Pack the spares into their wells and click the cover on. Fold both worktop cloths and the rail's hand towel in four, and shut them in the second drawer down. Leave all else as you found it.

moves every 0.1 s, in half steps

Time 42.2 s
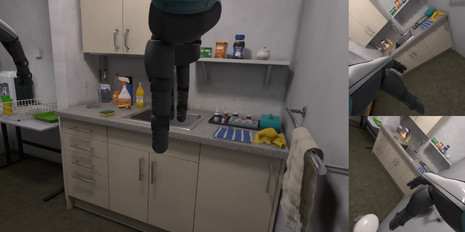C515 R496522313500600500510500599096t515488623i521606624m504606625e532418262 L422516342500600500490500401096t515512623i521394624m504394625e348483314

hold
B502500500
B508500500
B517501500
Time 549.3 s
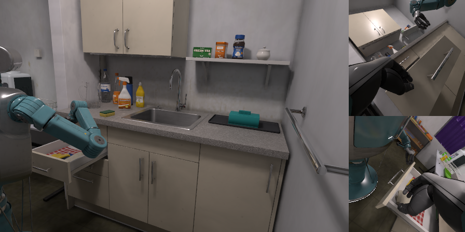C515 R347621540510599496407511536028t515526624i521568625m504569625e405607489 L256660561557574536438567459003t515462624i521444625m504443625e198611473

L500512500500498500500
L500502500
hold
hold
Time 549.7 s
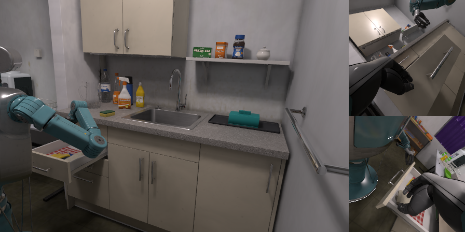C515 R347621540510599496407511536028t515526624i521568625m504569625e405607489 L256661561556574537438567459003t515462624i521444625m504443625e199612473

L503500508
L507500517502498500500
L510502525502496500500
L511502531502494498500
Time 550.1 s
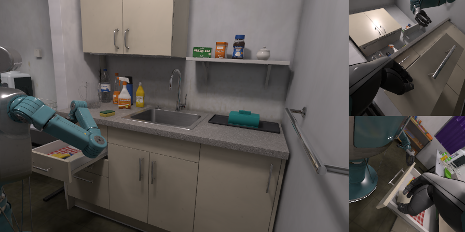C515 R347621540510599496407511536028t515526624i521568625m504569625e405607489 L257661564556573538439568459002t515462624i521444625m505446624e200614475

L515502542502494498500
L516502548502492498500m499497501
L518502550502492498500m499496502e505524534
L518502552502492498500e507524533
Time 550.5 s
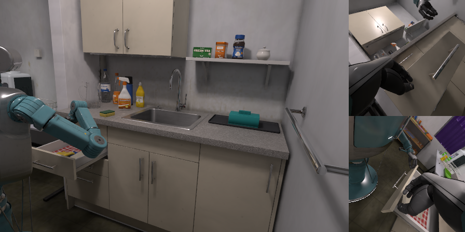C515 R347621540510599496407511536028t515526624i521568625m504569625e405607489 L261661573556571542443570457002t515462624i521444625m504446624e202619480

L518502552504492497500m499495502e512526535
L518500552504490497500m499495502
L518500552501490496500m499495502
R500500500 L518500552501492496500m499494502
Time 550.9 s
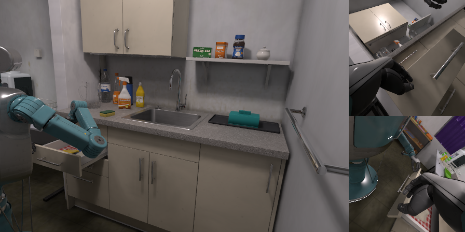C515 R347621540510599496407511536028t515526624i521568625m504569625e405607489 L265661583555569547447572455002t515462624i521444625m504446625e205624487

L516500552504492497500
L518500552504492497500m499494502
L518500552504492497500
L518500552504492497500e509516541
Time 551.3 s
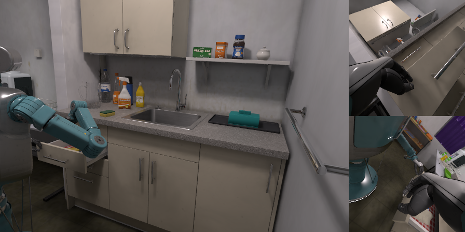C515 R347621540510599496407511536028t515526624i521568625m504569625e405607489 L269662593554567551451575455003t515462624i521444625m504445625e210629493

L518500552502492498500m500494502e501512544
L518500552501492496500e509514543
L518500552504492497500
L518500552504492497500
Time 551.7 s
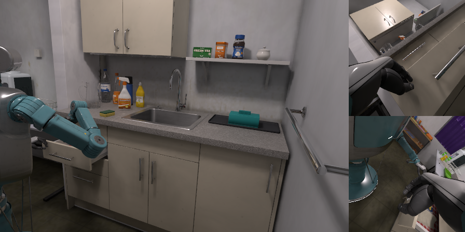C515 R347621540510599496407511536028t515526624i521568625m504569625e405607489 L272662602553565555455576454003t515462624i521444625m504444625e212632502

L518500552502492498500
L518500552502492498500m499494502
L519500554502492498500
L519500554502492498500
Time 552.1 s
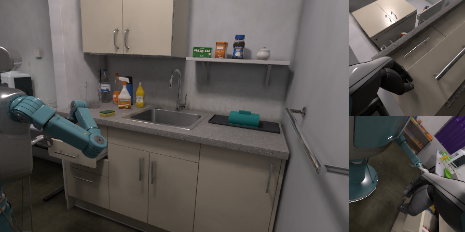C515 R347621540510599496407511536028t515526624i521568625m504569625e405607489 L277662614551563559459578453004t515462624i521444625m504443625e219635509

L518500552502494500500
L518500552504494499500
L518500552504492497500m499496501
L518500552502492498500e531502542
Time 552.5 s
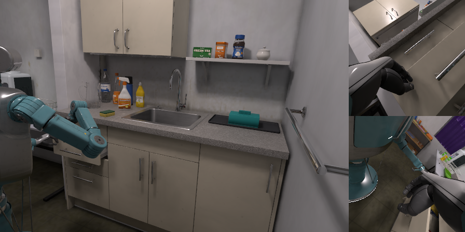C515 R347621540510599496407511536028t515526624i521568625m504569625e405607489 L281662624549560563463580453004t515462624i521444625m504443625e227636516

L518500552502494498500
L518500552502494498500m500496502
L518500550502492498500
L518500546502492500500
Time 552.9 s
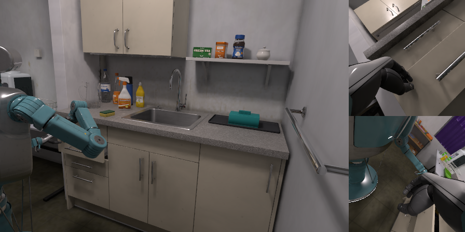C515 R347621540510599496407511536028t515526624i521568625m504569625e405606489 L285662634547559566466581452004t515462624i521444625m504443626e234636525

L515500540
L512500535500496500500
L508500527500496498500
L507500519
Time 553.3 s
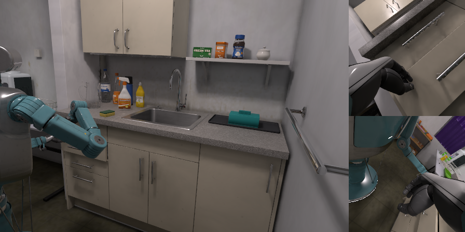C515 R347621540510599496407511536028t515526624i521568625m504569625e405606489 L287662640545558568468582452004t515462624i521444625m504443626e240635530

L504500512500498500500
hold
Lm499497501
hold
L499500504500500500500
L499500508m500497501
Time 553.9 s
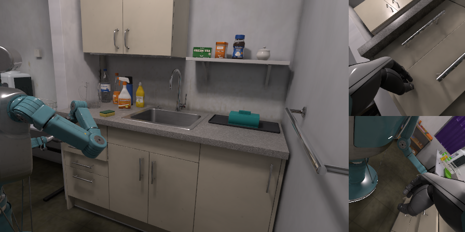C515 R347621540510599496407511536028t515526624i521568625m504569625e405606489 L288662641545558568468582452004t515462624i521444625m504443626e241635531

L502500512
L502500512
L504500512
L504500510
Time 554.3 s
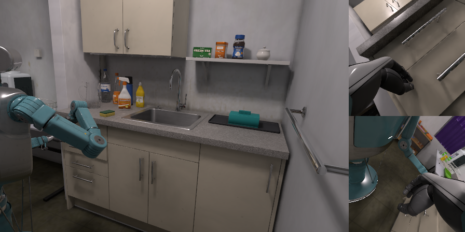C515 R347621540510599496407511536028t515526624i521568625m504569625e405606489 L288662643545558568468582452005t515462624i521444625m504441626e242634533

L504500510m500501499
L504500510m500503499
L503500508
L503500508
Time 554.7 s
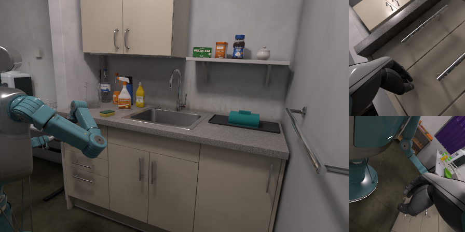C515 R347621540510599496407511536028t515526624i521568625m504569625e405606489 L289662645545558568468582452004t515462624i521444625m504443626e243634535

L502500510
L502500510
L502500510
L504502512
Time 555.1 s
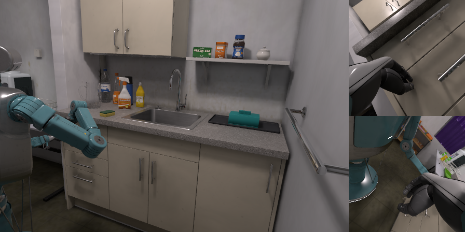C515 R347621540510599496407511536028t515526624i521568625m504569625e404606489 L289661646545557568468582452002t515462624i521444625m504447624e243633537

L500502500500500500500m500496502
Lm500493503
L500502502m500494502
hold
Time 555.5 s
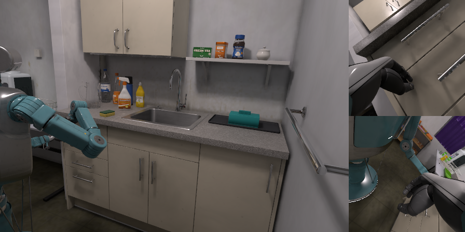C515 R347621540510599496407511536028t515526624i521568625m504569625e405606489 L289661646545557569468582453002t515462624i521444625m504446624e244633537

Lm500494502
hold
Lt500501500i500498500m499492502
L499500494t500507500i500493500m499486502
L493496483t500512500i500488500m499478502
L486492466t500511500i500489500m500478501
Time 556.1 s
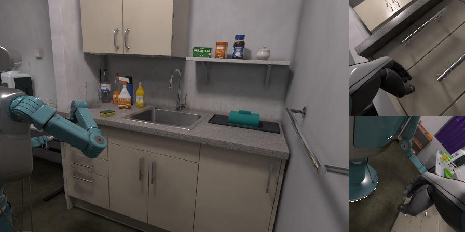C515 R347621540510599496407511536028t515526624i521568625m504569625e405606489 L288661643545557568468582453023t515471624i521435625m503429626e243634535

L480490451m500485499
L478488439m501501499
L475486433m500508500
L475486431m500509500e460504429
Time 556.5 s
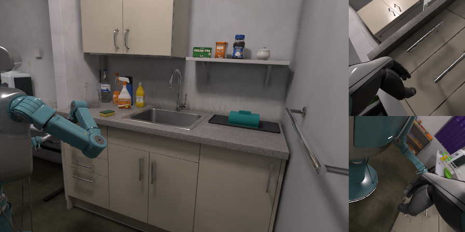C515 R347621540510599496407511536028t515526624i521568625m504569625e405606489 L283658630545558568468582452031t515475624i521431625m504427625e236637522

L475486431e461500431
L475486433e467496432
L475486433e473494431
L473486433e477490431
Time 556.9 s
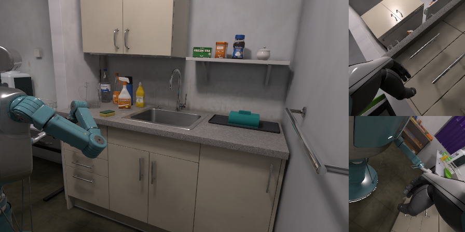C515 R347621540510599496407511536028t515526624i521568625m504569625e405606489 L277655615545558568468582452030t515475624i521431625m504430625e228636507

L473486433e481486430
L475486435e485482434
L478488441e488482439
L482490454e494484452
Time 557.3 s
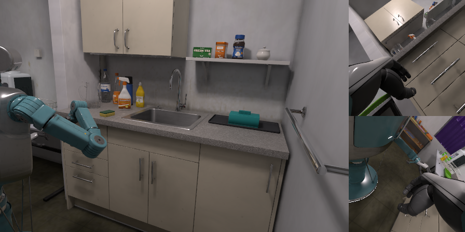C515 R347621540510599496407511536028t515526624i521568625m504569625e405606489 L272652602545557568468582452030t515475624i521431625m504430625e224632493

L487492468e497488466
L493496481e499492480
Le501498492
hold
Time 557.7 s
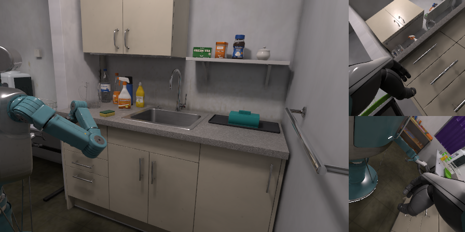C515 R347621540510599496407511536028t515526624i521568625m504569625e405606489 L271652599545557568468582452030t515475624i521431625m504430625e224631488

hold
hold
hold
hold
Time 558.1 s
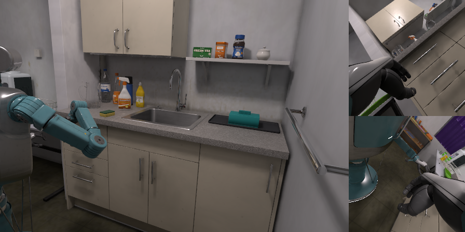C515 R347621540510599496407511536028t515526624i521568625m504569625e405606489 L271652599545557568468582452030t515475624i521431625m504430625e224631488

hold
hold
hold
hold
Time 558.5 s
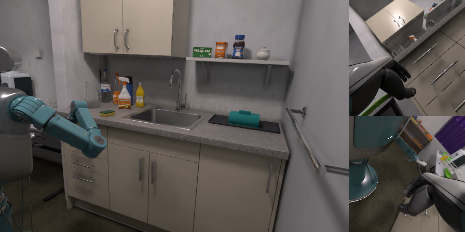C515 R347621540510599496407511536028t515526624i521568625m504569625e405606489 L271652599545557568468582452030t515475624i521431625m504430625e224631488

done
